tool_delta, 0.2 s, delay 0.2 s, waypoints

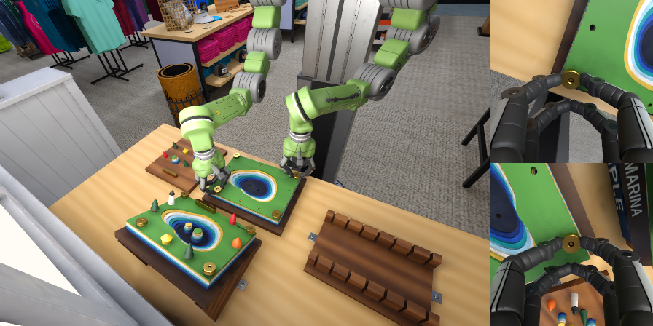R -154 556 454, -2 100 3, -81 0 -59, 17, tips 18 -16 146, 18 17 146, -18 5 142, -18 -5 142. L 119 556 498, 1 100 4, -99 0 16, 17, tips 20 16 146, 18 -18 146, -18 -5 141, -18 4 141. Base. Camera 622, -7 71 70, 100 10 0

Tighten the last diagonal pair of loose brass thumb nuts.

R501500500500500500485t500534480i495456471m500469479r500530479 L501498500499501515486t499468481i500544471m500530478r500471479 B500500500
